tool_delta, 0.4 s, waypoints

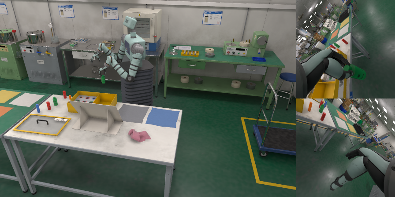R -636 996 2619, 0 100 0, -94 0 -34, 81, tips 13 -10 103, 18 89 104, 3 90 105. L -488 1014 2246, 0 100 0, 94 0 35, 14, tips 13 -24 104, 18 -50 105, 3 -52 105. Base. Camera 1232, 0 50 87, 100 -1 0

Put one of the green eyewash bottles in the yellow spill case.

R501501500500500500500 L500499500500500500486t501483495i499510496m500508497 B586449623
